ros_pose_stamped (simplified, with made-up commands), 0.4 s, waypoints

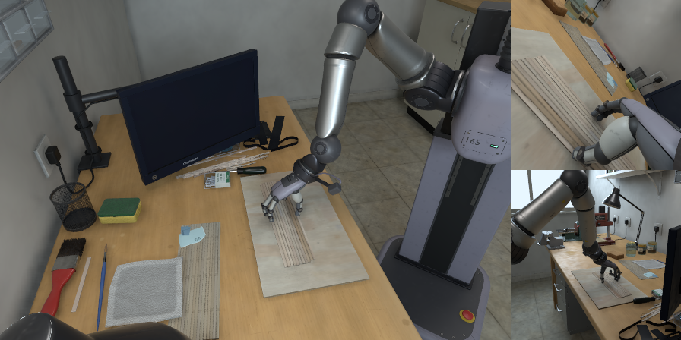R 456 -352 19, 0 -1 -100, 71 -71 0, 56, tips 13 6 105, 20 73 105, 5 75 105, -8 36 48. Camera 1024 -15 648, -65 -48 -59, -57 82 -4
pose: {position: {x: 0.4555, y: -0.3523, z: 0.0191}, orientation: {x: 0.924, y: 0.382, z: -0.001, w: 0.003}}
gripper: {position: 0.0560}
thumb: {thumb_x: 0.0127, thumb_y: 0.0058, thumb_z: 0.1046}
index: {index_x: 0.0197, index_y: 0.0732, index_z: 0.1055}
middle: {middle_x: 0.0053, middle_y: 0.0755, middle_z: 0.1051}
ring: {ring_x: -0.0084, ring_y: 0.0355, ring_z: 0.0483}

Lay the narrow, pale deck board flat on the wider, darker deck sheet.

pose: {position: {x: 0.4572, y: -0.3525, z: 0.0298}, orientation: {x: 0.924, y: 0.382, z: -0.002, w: 0.001}}
gripper: {position: 0.0413}
thumb: {thumb_x: 0.0137, thumb_y: 0.0227, thumb_z: 0.1036}
index: {index_x: 0.0196, index_y: 0.0662, index_z: 0.1055}
middle: {middle_x: 0.0052, middle_y: 0.0665, middle_z: 0.1041}
ring: {ring_x: -0.0084, ring_y: 0.0359, ring_z: 0.0474}
